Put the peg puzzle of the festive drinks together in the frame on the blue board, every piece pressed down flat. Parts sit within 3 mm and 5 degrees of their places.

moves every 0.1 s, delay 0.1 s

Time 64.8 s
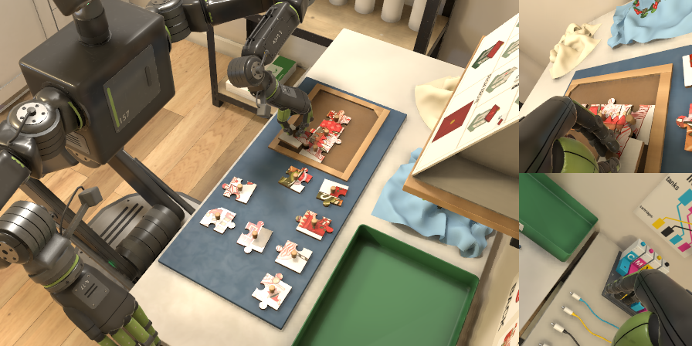C550 R448693338500600500586500448096t515488623i521606624m504606625r487607622l472604602e369691363 L524737482506600502403507478005t515464624i524446625m506442626r490459563l479460557e525676544

L500502501500497500500
hold
hold
hold
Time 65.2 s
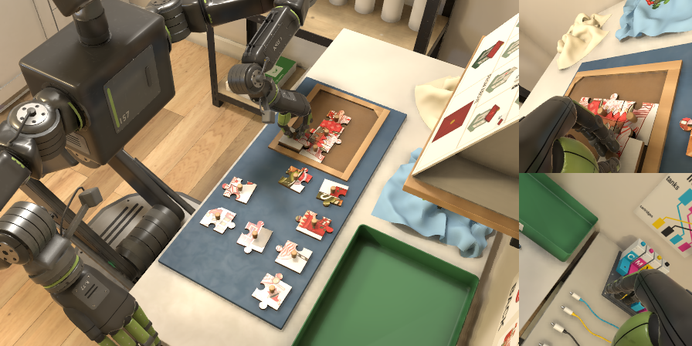C550 R448693338500600500586500448096t515488623i521606624m504606625r487607622l472604602e369690363 L524738482507600503404507474005t515464624i524446625m506442626r490459563l479460557e525676542

L499501501e500497500
L499502501499500501500e499495500
L499503501e499494500
L500503502e499495499
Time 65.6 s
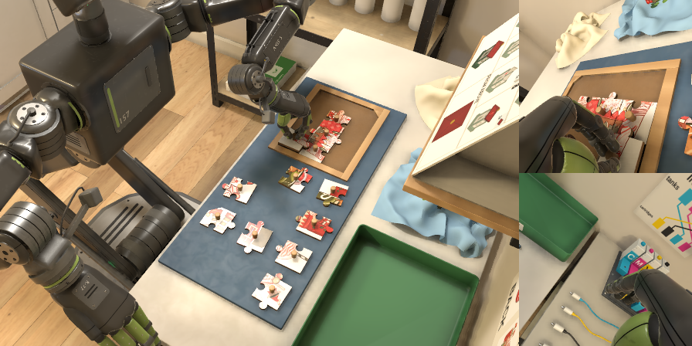C550 R448693338500600500586500448096t515488623i521606624m504606625r487607622l472604602e369690363 L524739482506600502404506473005t515464624i524446625m506442626r490459563l479460557e525674542

L499503502e500498500
hold
L499500501
L499500500
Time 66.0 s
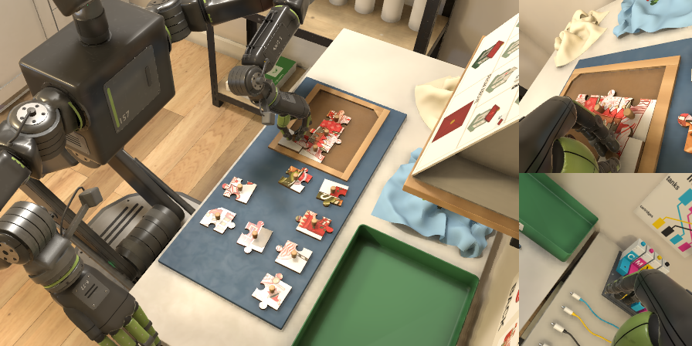C550 R448693338500600500586500449096t515488623i521606624m504606625r487607622l472604602e369690363 L524740482506600502404506474005t515464624i524446625m506442626r490459563l479460557e525674542

L500500500
L501500501
L501501501
L500501502
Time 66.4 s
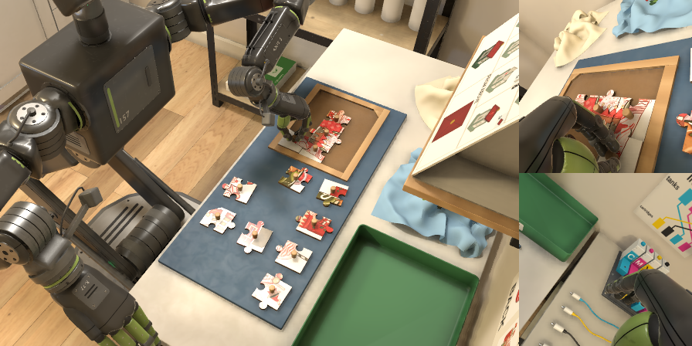C550 R448693338500600500586500448096t515488623i521606624m504606625r487607622l472604602e369690363 L524741481506600502404506474005t515464624i524446625m506442626r490459563l479460557e525674542

hold
hold
hold
L500501501
L500503500t500499500i500501500m500501499
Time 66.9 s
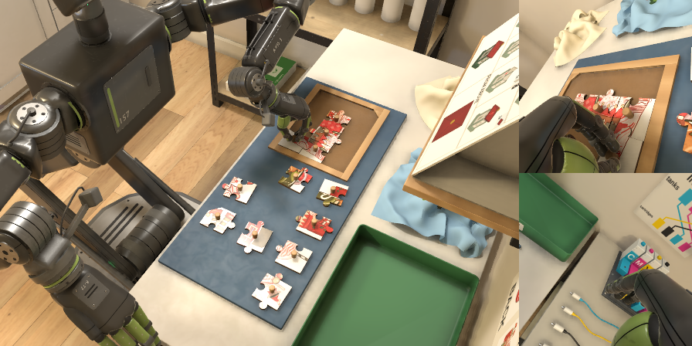C550 R448693338500600500586500449096t515488623i521606624m504606625r487607622l472604602e369690363 L524741482506600502404506474005t515464624i524446625m506442626r490459563l479460557e525674542

L500501501
L500498501t500501500i500499500m500499500
Lt500503500i500496500m500497501
Lt500505500i500494500m500494500
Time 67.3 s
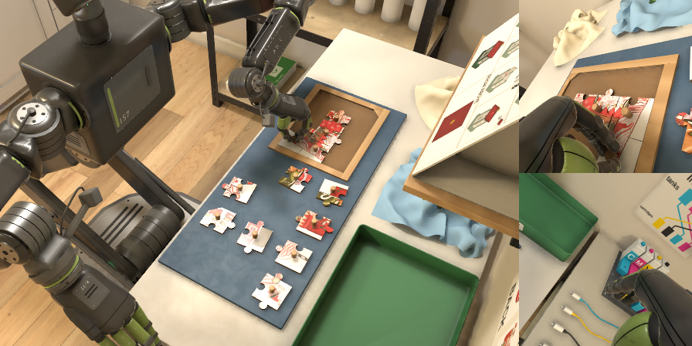C550 R448693338500600500586500449096t515488623i521606624m504606625r487607622l472604602e369690363 L524741481506600502404506474007t515465624i524445625m506441625r490459563l479460557e525674542

Lt500510500i500487500m500490500r500500502l500500501
Lt500507500m500493499l500500502
Lm500496500
Lr500500502
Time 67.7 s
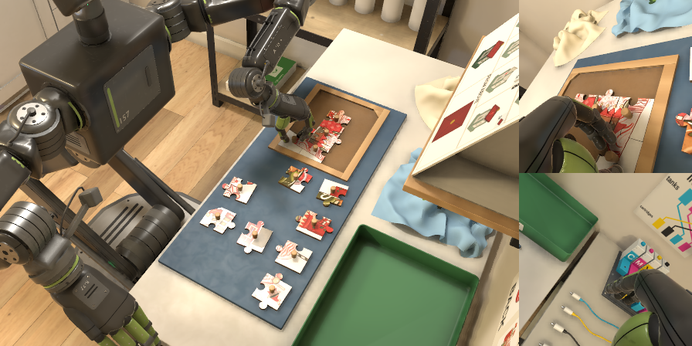C550 R448693338500600500586500448096t515488623i521606624m504606625r487607622l472604602e369690363 L524741481506600502404506474026t515473624i524433625m506433625r490459564l478460558e525674542

L499498501l500501501
L499493501e498492499
L500488501e496486499
L500485498500502501500e495482500
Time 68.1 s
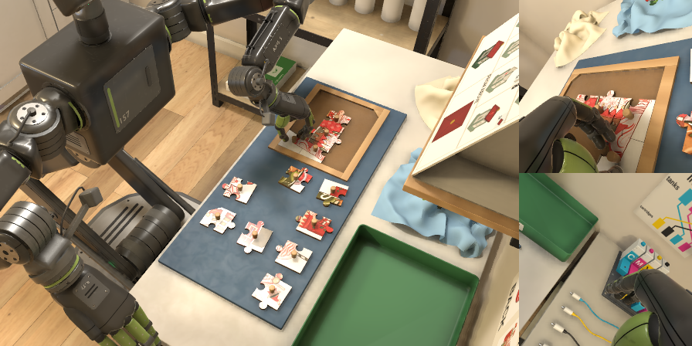C550 R448693338500600500586500449096t515488623i521606624m504606625r487607622l472604602e369690363 L524739481506600502404506474027t515474624i524433625m506432625r490459566l478461559e524671542

L500484494500504501500l501500500e496486499
L499486482500509500500e498490491
L499490470500515501500e499493484
L499494461499517501500e500495479
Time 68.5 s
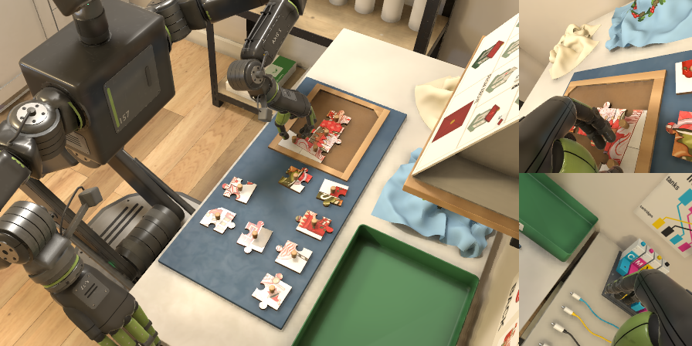C550 R448693338500600500586500448096t515488623i521606624m504606625r487607622l472604602e369690363 L524733473505600502401505487027t515474624i524433625m506432625r490459566l479461560e523666538

L498496455499518501500
L498498453499518500500
L498499453499518500500
L498499454499518501500
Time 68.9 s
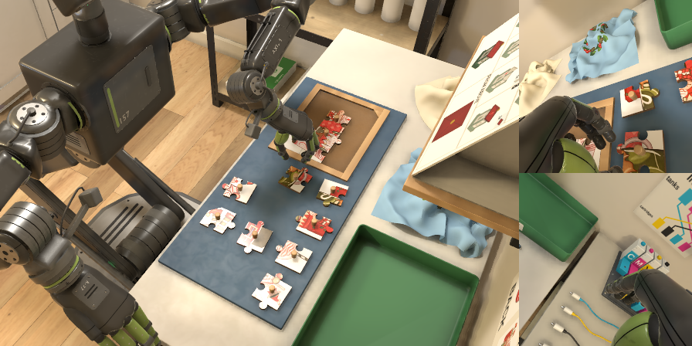C550 R448693338500600500586500448096t515488623i521606624m504606625r487607622l472604602e369690363 L523732453504600500401504514027t515474624i524433625m506432625r490459566l479461560e523667526

L498499454499518501500
L498499453499518501500
L498500453499518501500
L498500453499518501500
